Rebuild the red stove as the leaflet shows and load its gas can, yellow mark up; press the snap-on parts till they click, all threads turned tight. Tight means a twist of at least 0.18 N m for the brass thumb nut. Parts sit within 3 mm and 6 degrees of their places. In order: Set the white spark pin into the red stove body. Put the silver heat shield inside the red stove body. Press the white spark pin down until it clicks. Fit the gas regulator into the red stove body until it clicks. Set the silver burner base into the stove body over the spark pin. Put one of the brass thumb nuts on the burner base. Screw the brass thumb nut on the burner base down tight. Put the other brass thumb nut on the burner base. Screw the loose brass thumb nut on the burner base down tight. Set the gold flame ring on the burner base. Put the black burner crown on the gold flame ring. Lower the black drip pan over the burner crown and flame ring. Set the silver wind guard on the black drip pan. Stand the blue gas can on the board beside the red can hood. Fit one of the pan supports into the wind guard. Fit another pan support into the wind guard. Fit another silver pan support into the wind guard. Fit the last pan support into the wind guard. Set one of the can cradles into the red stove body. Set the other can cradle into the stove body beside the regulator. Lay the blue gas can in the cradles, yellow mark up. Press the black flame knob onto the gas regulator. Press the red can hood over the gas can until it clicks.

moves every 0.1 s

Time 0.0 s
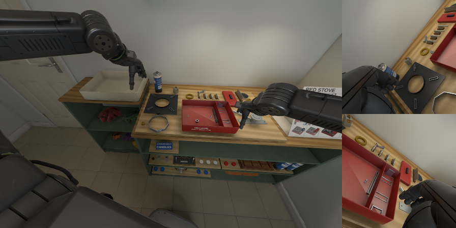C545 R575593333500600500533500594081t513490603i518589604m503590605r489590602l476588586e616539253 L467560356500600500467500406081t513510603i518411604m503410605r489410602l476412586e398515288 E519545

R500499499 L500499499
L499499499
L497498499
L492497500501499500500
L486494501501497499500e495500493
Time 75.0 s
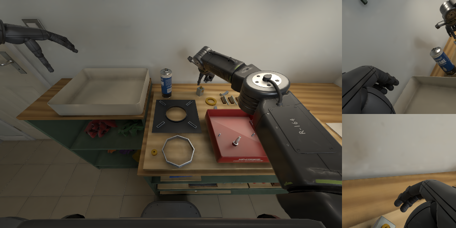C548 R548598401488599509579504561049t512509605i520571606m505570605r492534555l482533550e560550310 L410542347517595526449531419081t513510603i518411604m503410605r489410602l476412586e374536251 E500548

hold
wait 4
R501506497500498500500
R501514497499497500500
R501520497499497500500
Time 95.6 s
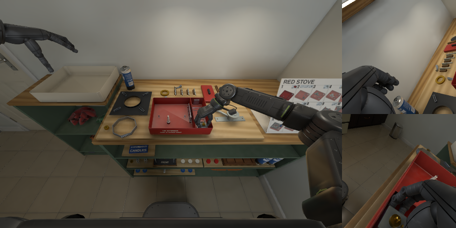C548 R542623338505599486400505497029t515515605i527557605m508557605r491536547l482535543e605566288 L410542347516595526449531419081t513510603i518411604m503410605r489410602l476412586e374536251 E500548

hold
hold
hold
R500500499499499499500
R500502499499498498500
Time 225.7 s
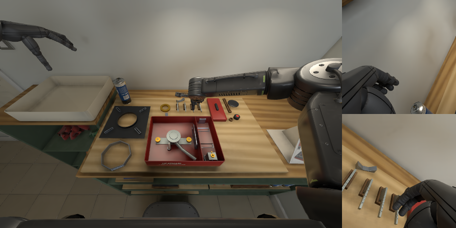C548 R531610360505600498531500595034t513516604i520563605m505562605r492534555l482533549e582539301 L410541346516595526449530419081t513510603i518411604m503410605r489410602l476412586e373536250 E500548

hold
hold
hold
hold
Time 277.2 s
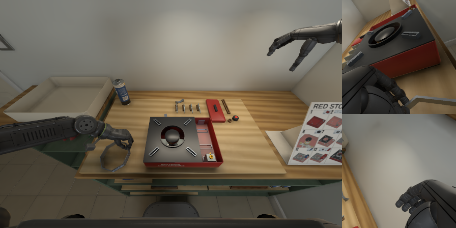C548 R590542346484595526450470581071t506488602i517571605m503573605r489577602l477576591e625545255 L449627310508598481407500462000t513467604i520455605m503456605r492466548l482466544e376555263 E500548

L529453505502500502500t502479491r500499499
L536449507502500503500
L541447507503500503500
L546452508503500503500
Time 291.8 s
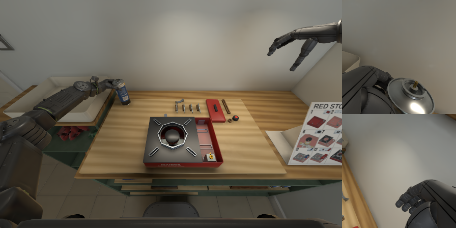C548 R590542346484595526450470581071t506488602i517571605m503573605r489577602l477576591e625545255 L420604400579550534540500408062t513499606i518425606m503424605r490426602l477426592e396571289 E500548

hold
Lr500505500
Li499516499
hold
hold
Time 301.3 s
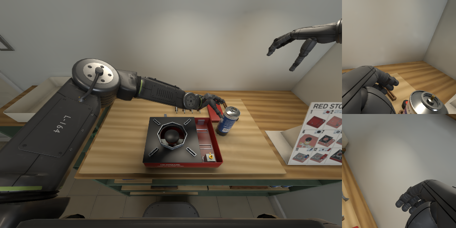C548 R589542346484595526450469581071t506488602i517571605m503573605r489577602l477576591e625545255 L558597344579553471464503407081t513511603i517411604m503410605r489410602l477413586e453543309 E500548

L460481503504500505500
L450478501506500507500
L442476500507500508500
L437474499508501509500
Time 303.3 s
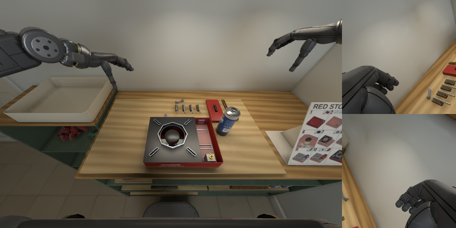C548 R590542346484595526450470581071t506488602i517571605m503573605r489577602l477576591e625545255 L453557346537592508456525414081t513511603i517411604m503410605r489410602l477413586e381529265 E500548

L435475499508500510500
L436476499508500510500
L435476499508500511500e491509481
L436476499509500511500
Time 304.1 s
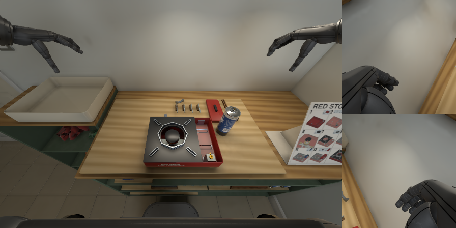C548 R590542346484595526450470581071t506488602i517571605m503573605r489577602l477576591e625545255 L412542347518595525450531419081t513511603i517411604m503410605r489410602l477413586e374537253 E500548

hold
L496498499
hold
hold
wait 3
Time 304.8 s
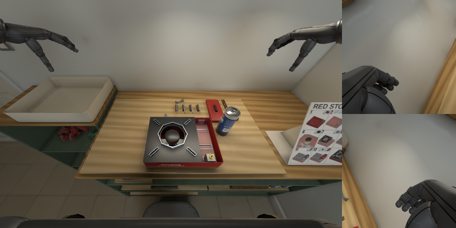C548 R590542346484595526450470581071t506488602i517571605m503573605r489577602l477576591e625545255 L410542347516595526449531420081t513511603i517411604m503410605r489410602l477413586e374537252 E500548

L501500499
hold
L501500499
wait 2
B500503500
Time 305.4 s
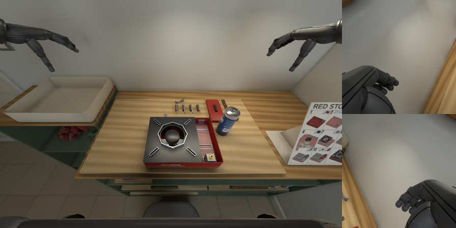C548 R590542346484595526450470581071t506488602i517571605m503573605r489577602l477576591e625545255 L410542347516595526449531420081t513511603i517411604m503410605r489410602l477413586e374537252 E500548

B500510500
B500521500
B500532500
B500542500
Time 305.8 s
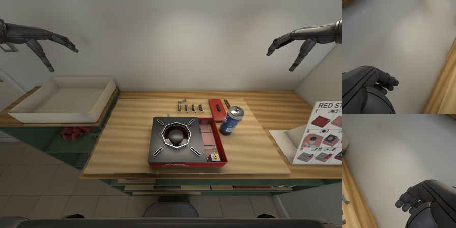C548 R589542347483595526450469581071t506488602i517571605m503573605r489577602l477576591e623545256 L410541347516595526449530420081t513511603i517411604m503410605r489410602l477413586e372537252 E500548

B500551501
B501557501
B501561500
B500564500
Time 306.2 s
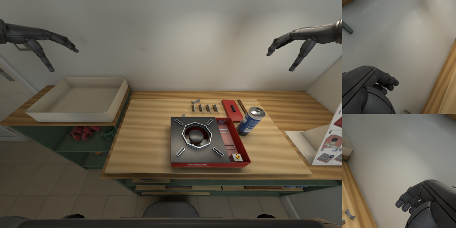C548 R590542347484595526450470581071t506488602i517571605m503573605r489577602l477576591e625545256 L410542347516595526449531420081t513511603i517411604m503410605r489410602l477413586e374537252 E500548

B500564500
B500562501
B501558501
B501553501
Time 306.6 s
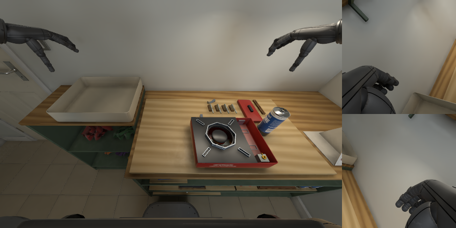C548 R590542346484595526450470581071t506488602i517571605m503573605r489577602l477576591e623545256 L411542347516595526449531420081t513511603i517411604m503410605r489410602l477413586e372537252 E500548

B500545500
B500536500
B500525500
B500514500
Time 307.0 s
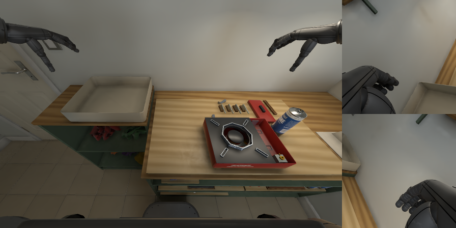C548 R590542346484595526450470581071t506488602i517571605m503573605r489577602l477576591e627545255 L411542347517595526449531420081t513511603i517411604m503410605r489410602l477413586e376537252 E500548

hold
hold
hold
hold
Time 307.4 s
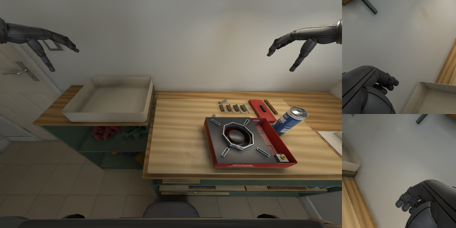C548 R590542347484595526450469581071t506488602i517571605m503573605r489577602l477576591e625545255 L411542347516595526449531420081t513511603i517411604m503410605r489410602l477413586e373537252 E500548

hold
hold
Ri500502501r500499500
Rt502500501i501505501m500504501r500487498l500497501
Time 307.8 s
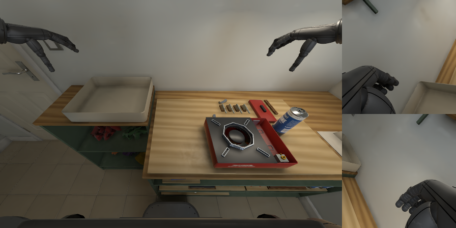C548 R590542346484595526450470581072t506488602i517571606m503573605r489577602l477576591e626545255 L411542347516595526449531420081t513511603i517411604m503410605r489410602l477413586e374537252 E500548

Rt505501501i502513500m501510501r501468486l503475499
Rt506501501i502513499m502514500r502459465l506458482
Ri502510499m502512499r502471459l505462464
Ri501505499r501487467l503481462
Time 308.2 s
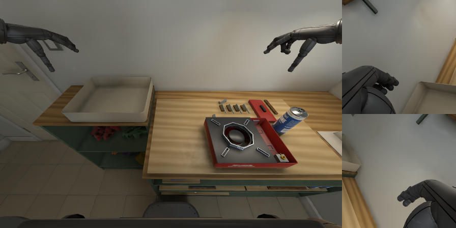C548 R590542346484595526450470581081t511489603i519586605m505586606r491535572l482535577e625545255 L410542347516595526449531420081t513511603i517411604m503410605r489410602l477413586e374537252 E500548

Ri501504499
hold
Rm500501500r500500498l500500497
hold
R502504501500503501500t500509501i500496501m500495500l500501497
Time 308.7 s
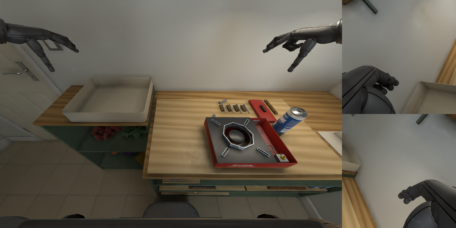C548 R590542346484595526450470581081t512489603i520589604m505590605r491533556l482532552e625545255 L410542347516595526449531420081t513511603i517411604m503410605r489410602l477413586e374537252 E500548

R506514506498511503500t500515501i500490501m500489500
R511527511497521505500t500516501i500488501m500488500
R516539517495530507500t500513500i500488500m500488500
R518546520495536508500t500513500i500489500m500488500
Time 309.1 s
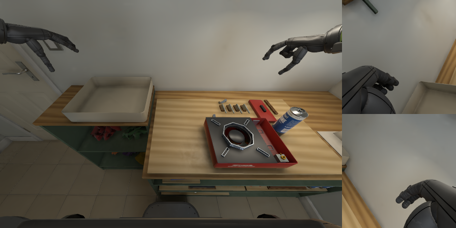C548 R593550350484595526469471590059t512505604i520577606m505577605r491534556l482533550e626547254 L410542347516595526449531420081t513511603i517411604m503410605r489410602l477413586e374537252 E500548

R519550522494538509500t500514500i500489500m500488500
R520550522495539509500t500513500i500489500m500488500
R520550523495540509500t500505500i500488500m500488500
R520551523495540509500t500503500i500492500m500493500
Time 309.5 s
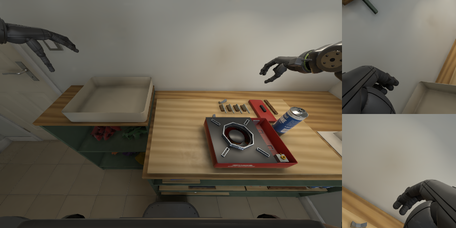C548 R600567358486596525515477596031t512519604i520563606m505563605r491534556l482533550e626550255 L410542347516595526449531420081t513511603i517411604m503410605r489410602l477413586e374537252 E500548

R520551523496540509500t500502500i500494500m500495500
R520551522498540510500i500497500m500497500e490505527
R521551522501540510500t501505499i500496499m500497499
R521550521503540509500t501500500i500499500m500499500
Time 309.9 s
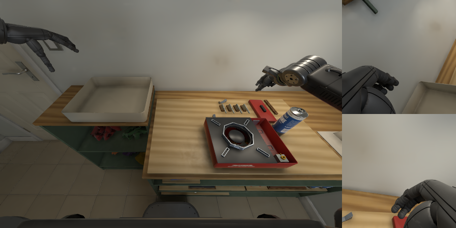C548 R607585366486595528560485579023t512521604i520557605m505557605r491534556l482533550e623552263 L411542347516595526449531420081t513511603i517411604m503410605r489410602l477413586e374537252 E500548

R520551521505540509500t501506499i500496499m500497499
R520551521506540509500t501516496i499491498m500492498r500500498l500500498
R520552522506540509500t500499500i500501500m500500501r501500500l500499500
R519551522506540509500t499495501r501500500
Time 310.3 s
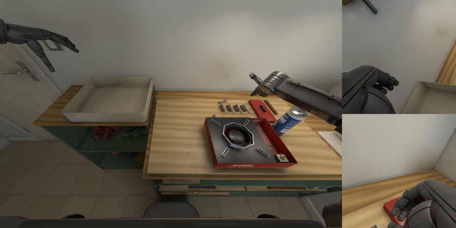C548 R614602374492592539590490543007t513531602i519551604m505552604r492534555l482533549e618558274 L411542347516595526449531420081t513511603i517411604m503410605r489410602l477413586e374537252 E500548

R518551521505539509500r500500501l500500501e466521542
R516547517505534508500m500502500e465520540
R511540511503524505500
R506530505502513503500
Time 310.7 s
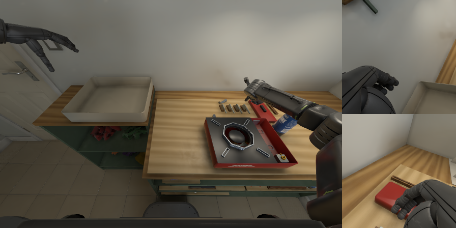C548 R619617381499589545600498507022t512522604i520557605m505556605r492534555l482533550e607564286 L411542347516595526449531420081t513511603i517411604m503410605r489410602l477413586e374537252 E500548

R503518501501506501500
hold
hold
hold
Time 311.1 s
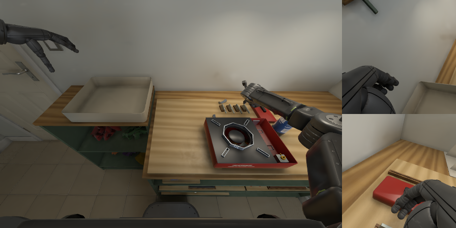C548 R621624382501589547600499498022t512522604i520557605m505556605r492534555l482533550e605567288 L410542347516595526449531420081t513511603i517411604m503410605r489410602l477413586e374538252 E500548

hold
hold
R500499499
hold
R501499499
hold
hold
R500499499
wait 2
R501506499
R501515499500499500500
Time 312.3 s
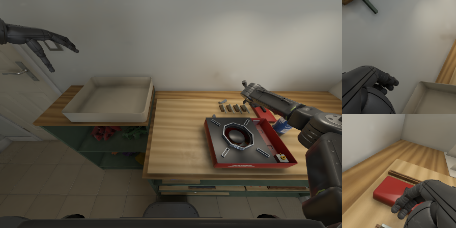C548 R621624382501589546600499499022t512522604i520557605m505556605r492534555l482533550e605567288 L411542347516595526449531420081t513511603i517411604m503410605r489410602l477413586e374538252 E500548

R501522499
R501523499
R501517499
hold
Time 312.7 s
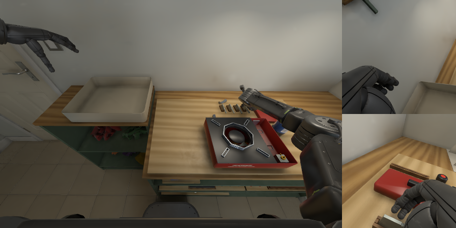C548 R621631382501589546600499499022t512522604i520557605m505556605r492534555l482533550e603571289 L410542347516595526449531420081t513511603i517411604m503410605r489410602l477413586e374538252 E500548

hold
hold
Rt500502500i500499500m500499500
Rt500505500i500496500m500495500
hold
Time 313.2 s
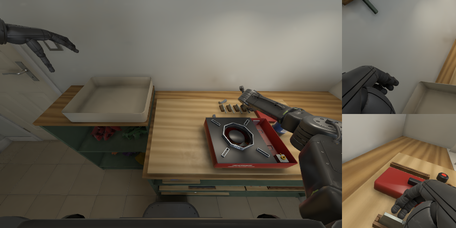C548 R621632382501589546600499499020t512523604i520556605m505555605r492534555l482533550e603571289 L410542347516595526449531420081t513511603i517411604m503410605r489410602l477413586e374538252 E500548

Rt500504500i500495500m500495500
Rt500504500i500495500m500495500
Rt500504500i500495500m500495500
Rt500504500i500495500m500495500
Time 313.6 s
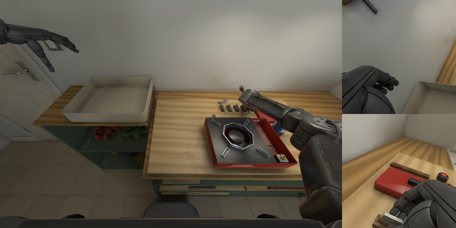C548 R621632382501589546600499499008t512528604i520550605m505549605r492534555l482533550e603571289 L411542347516595526449531420081t513511603i517411604m503410605r489410602l477413586e374538252 E500548

Rt500504500i500495500m500495500
Rt500504500i500495500m500495500
Ri500495500m500500499
Rt500504498i499498499m500498498
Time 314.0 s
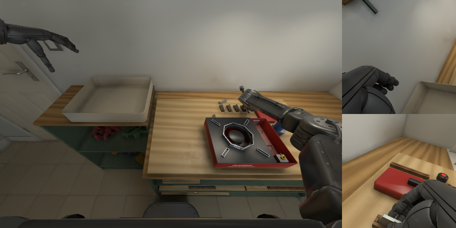C548 R621632382501589546600499499003t512531605i520546606m505546606r492534555l482533550e603571289 L410542347516595526449531420081t513511603i517411604m503410605r489410602l477413586e374538252 E500548

Rt501509497i499497498m500496497r500500498l501500498
Rt502513495i498496497m499493497
Rt502512496m499494498r500500497
Ri499495498l501500498
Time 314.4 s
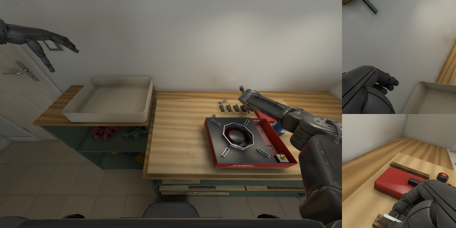C548 R621632382501589546600499499001t513532604i520546605m505546605r492534554l482533548e602571289 L410542347516595526449531420081t513511603i517411604m503410605r489410602l477413586e374538252 E500548

Rt501511496i499494498m500494497r500500498
Rr500500498l500500498
Rr500500498l500500498
hold
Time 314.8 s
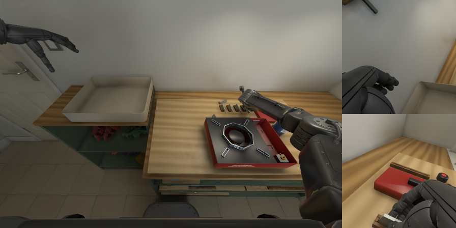C548 R621632382501589546600499499001t513532604i520545605m506546605r492533551l482533546e602571289 L410542347516595526449531420081t513511603i517411604m503410605r489410602l477413586e374538252 E500548

R500496499r500500498l500500498
R500487499
R499478497500499500500
R496472493500495500500r500501498l500501499
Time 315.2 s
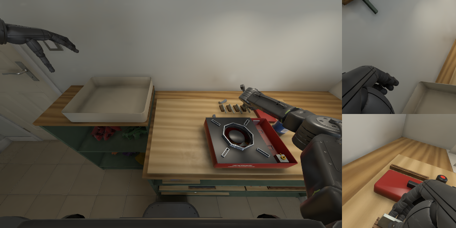C548 R621629382501589546600499500001t513532604i520545605m506545605r492533549l482533544e604570288 L410542347516595526449531420081t513511603i517411604m503410605r489410602l477413586e374538252 E500548

R492470487500489500500
R486469479500480501500e532481468
R481468471500473501500e536480460
R477468466500469501500e535480455
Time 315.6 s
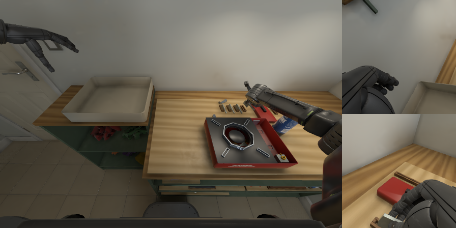C548 R617618376492589546598499519001t513532604i520545605m506545605r492534548l482534544e614564279 L410542347516595526449531420081t513511603i517411604m503410605r489410602l477413586e374537252 E500548

R476467464500467501500
R475468465500467501500r500501499l500501499
R475469465499466500500
R474472465499466500500
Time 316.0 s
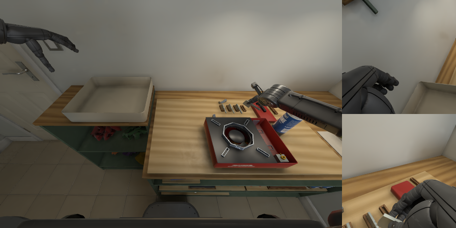C548 R608608365475589539584500554001t513532604i520545605m506545605r492535547l482535543e623558263 L410542347516595526449531420081t513511603i517411604m503410605r489410602l477413586e374537252 E500548

R473477463499466500500
R472484462500466501500r499501500
R470490460500466501500
R469494459500466501500
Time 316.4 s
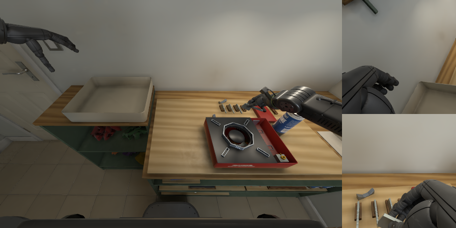C548 R598602352463589526557500582001t513532604i520545605m506545605r491536547l482535543e627556250 L410542347516595526449531420081t513511603i517411604m503410605r489410602l477413586e374537252 E500548

R468497459499466501500
R468499459499466500500
R468499459499467500500
R467499459500467501500
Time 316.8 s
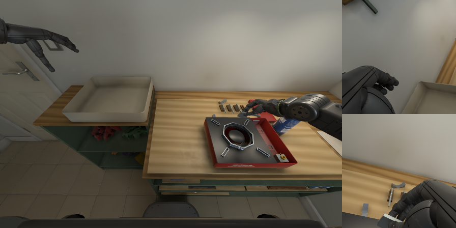C548 R587601337456589509521501598001t513532604i520545605m506545605r491536547l482535543e629555241 L410542347516595526449531420081t513511603i517411604m503410605r489410602l477413586e374537252 E500548

R467499458500466501500
R467499458500466501500
R467499458499466500500
R467500459499466500500
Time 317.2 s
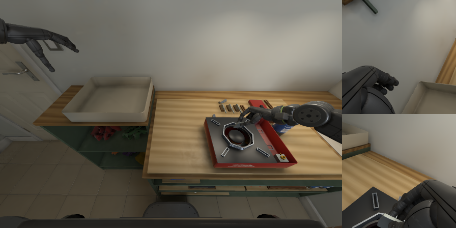C548 R575601323456589491482501598001t513532604i520545605m506546605r491536547l482535543e629555236 L410542347516595526449531420081t513511603i517411604m503410605r489410602l477413586e374537252 E500548

R466500459499466500500
R466499458500466500500
R467501460500467500500
R471505464499470500500
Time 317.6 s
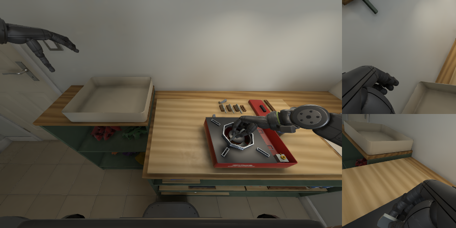C548 R564601309464590475446501584001t513532604i520545605m506546605r491536547l482535543e629555236 L411542347516595526449531420081t513511603i517411604m503410605r489410602l477413586e374537252 E500548

R477512471499476501500
R486519482
R493521491
R498515496500498500500
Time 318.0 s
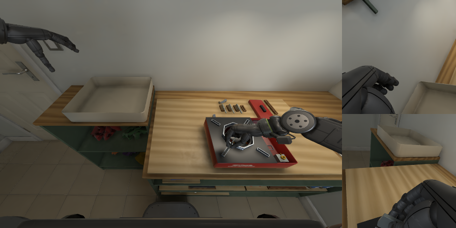C548 R558606301469589467430501571001t513532604i520545605m506546605r491536547l482535543e629556239 L411542347516595526449531420081t513511603i517411604m503410605r489410602l477413586e374537252 E500548

hold
hold
R500500499
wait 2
R501499499501501500500
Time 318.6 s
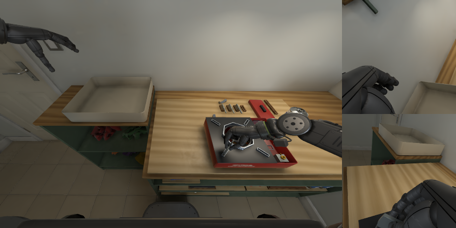C548 R558608301469589467429502570001t513532604i520545605m506546605r491536547l482535543e629556239 L410542347516595526449531420081t513511603i517411604m503410605r489410602l477413586e374537252 E500548

R501499499503503500500
R501503498
R501508498
R501512499
